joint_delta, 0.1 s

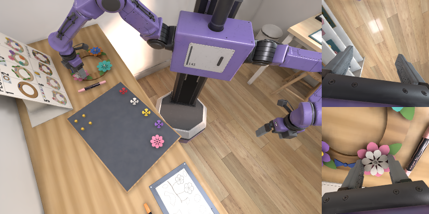R joints 154 24 -69 105 37 -53 -46, 217 -648 39, 0 0 -100, 44 90 0, 53. L joints 140 79 48 124 64 112 -169, 402 328 89, 0 0 -100, -11 99 0, 94. Torso joints 623. Base. Camera 721 -151 739, -48 -3 -88, -17 98 6

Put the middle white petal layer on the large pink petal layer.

R499502501501500503499497 B500500500
